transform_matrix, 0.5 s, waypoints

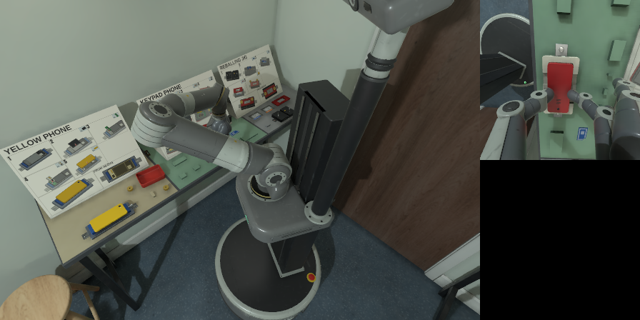R 156 -354 43, 0 0 -100, 44 -90 0, 24, tips 0 -23 175, 30 103 173, 0 24 178, -30 100 174. Base. Camera 320 521 859, -20 -67 -72, -96 28 0
matrix: 0.896 0.444 0.004 0.156 0.444 -0.896 0.002 -0.354 0.005 0.000 -1.000 0.043; gripper: 0.024; thumb: 0.000 -0.023 0.175; index: 0.030 0.103 0.173; middle: 0.000 0.024 0.178; ring: -0.030 0.100 0.174
base: 0.000 0.000 0.000

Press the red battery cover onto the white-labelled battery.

matrix: 0.896 0.445 0.003 0.157 0.445 -0.896 0.003 -0.353 0.004 -0.001 -1.000 0.043; gripper: 0.033; thumb: 0.000 -0.029 0.176; index: 0.030 0.124 0.158; middle: 0.000 0.027 0.178; ring: -0.030 0.123 0.158
